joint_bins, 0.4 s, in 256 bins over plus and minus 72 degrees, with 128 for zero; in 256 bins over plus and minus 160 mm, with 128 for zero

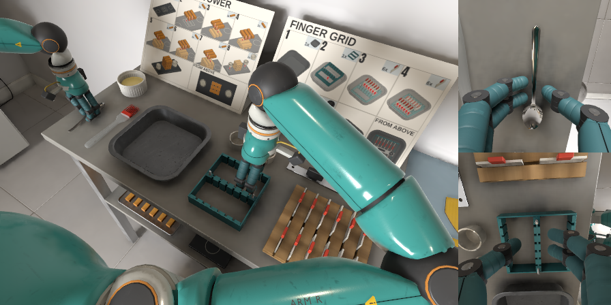R joints 128 101 -74 123 115 -98 -113, 400 -304 113, 0 1 -100, -97 24 0, 33, tips 0 -26 146, 12 24 147, -12 24 147. L joints 143 74 -113 102 -68 74 124, 529 235 17, 0 0 -100, 25 97 0, 16, tips 0 17 145, 12 -16 146, -12 -16 146. Torso joints 341. Camera 68 -328 594, 61 15 -78, 29 -96 4

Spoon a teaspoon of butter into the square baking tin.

128 128 128 128 128 128 128 67 128 128 128 128 128 128 128 128 128 128 128 128 128 128 128 128 8 128 122 128 128 134 128 128 134 128 128
